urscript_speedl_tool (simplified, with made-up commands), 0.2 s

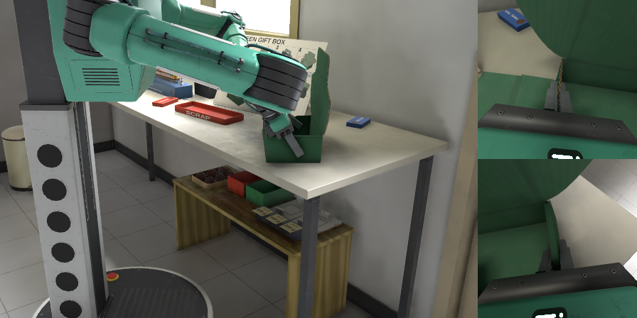R 165 448 1267, 53 85 -1, -1 0 -100, 10. L 188 437 1491, 81 59 -2, -2 0 -100, 2. Base. Camera 483, 0 35 94, 100 0 0

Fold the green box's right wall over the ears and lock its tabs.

right: speedl(in_tool([-0.031, 0.000, 0.044, -0.01, 0.00, -0.01]), a=5)
right: rq_move(236)
left: speedl(in_tool([0.000, 0.000, -0.002, 0.00, 0.00, 0.00]), a=5)
left: rq_move(255)
set_base([0.000, 0.000, 0.00])
